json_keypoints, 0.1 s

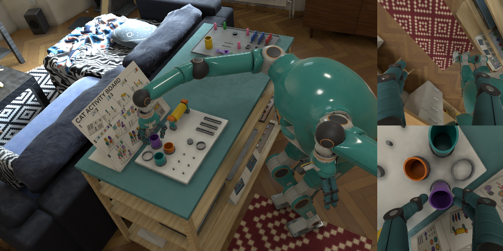R 686 -149 869, 1 0 -100, 100 5 1, 47, tips 0 -33 146, 12 31 147, -12 32 147. L 241 378 1007, 0 0 -100, 0 -100 0, 126, tips 0 75 145, 12 -74 147, -12 -74 147. Base. Camera 658 847 1923, -9 -69 -72, -95 28 -14
{"right": {"points": [684.5, -149.6, 988.7, 651.9, -151.1, 868.4, 719.2, -147.4, 869.0], "thumb": [0.0, -32.7, 145.6], "index": [11.5, 31.4, 146.6], "middle": [-11.5, 32.3, 146.8]}, "left": {"points": [241.2, 377.9, 1127.3, 241.4, 304.8, 1007.3, 241.4, 450.9, 1007.2], "thumb": [0.0, 75.1, 145.4], "index": [11.5, -74.0, 146.6], "middle": [-11.5, -74.0, 146.6]}, "base": [0.0, 0.0, 0.000]}

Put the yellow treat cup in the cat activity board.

{"right": {"points": [684.5, -149.7, 1004.3, 650.0, -151.3, 884.0, 721.4, -147.3, 884.7], "thumb": [0.0, -34.9, 145.5], "index": [11.5, 33.9, 146.5], "middle": [-11.5, 33.5, 146.8]}, "left": {"points": [241.3, 378.2, 1127.4, 241.5, 305.1, 1007.4, 241.5, 451.2, 1007.3]}}
